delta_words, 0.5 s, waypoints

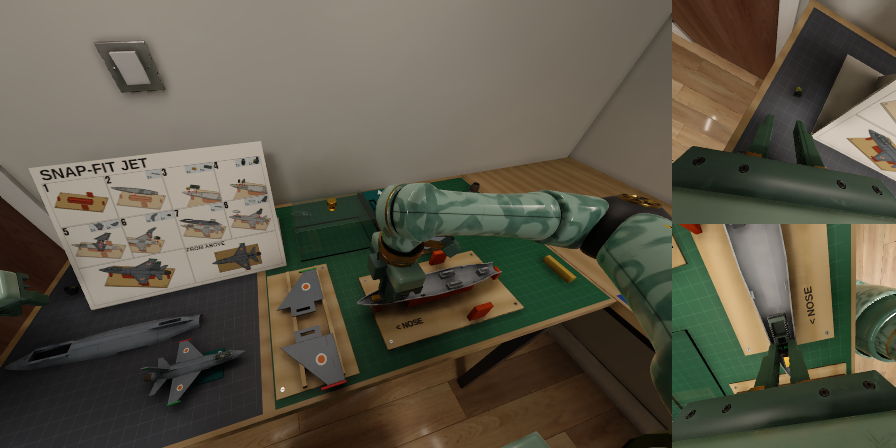R 101 420 254, 0 100 1, 26 1 -97, 13. L -583 416 222, -25 88 41, 85 -1 53, 29. Base. Camera 1288, 0 68 73, 100 0 0

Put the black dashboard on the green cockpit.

R up 4 open 15 L left 1 away 4 B500500500
